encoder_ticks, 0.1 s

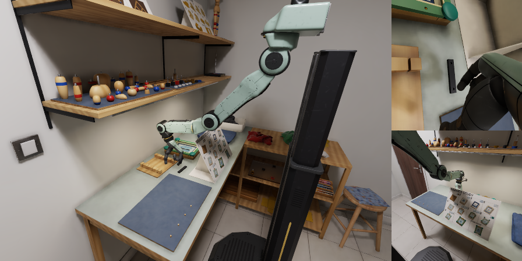R joints 1 35 45 -4 -103 134, 610 -7 71, 7 38 -92, -74 -60 -30, 45, tips 20 11 148, 20 97 145, 8 52 89, -13 49 80. Torso joints 820. Base. Camera 34 889 741, 39 -84 -38, -90 -42 3
2054,2444,2559,2005,881,3571,45,20,11,148,20,97,145,8,52,89,-13,49,80,820,0,0,2048

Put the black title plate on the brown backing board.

2035,2472,2490,1933,902,3393,32,21,21,131,22,88,131,8,52,89,-13,49,80,820,0,0,2048
